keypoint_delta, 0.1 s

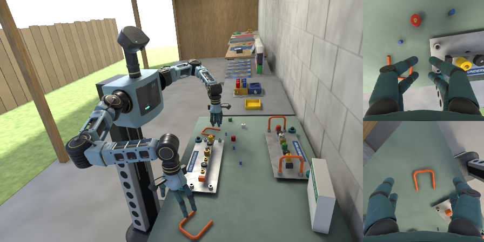R -86 587 599, 1 100 0, -63 0 77, 112, tips 18 -65 131, 19 65 131, -19 65 131, -19 -65 131. L 143 642 1271, 0 100 -1, -39 -1 -92, 20, tips 18 18 131, 19 -18 131, -19 -18 132, -19 18 131. Base. Camera 1607, -5 43 90, 99 12 0

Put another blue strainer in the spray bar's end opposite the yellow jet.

R500500500t500501500i500499500m500500500r500500500 L532532544515499494488499509t500500500i500499500m500499500r500502500 B500500500
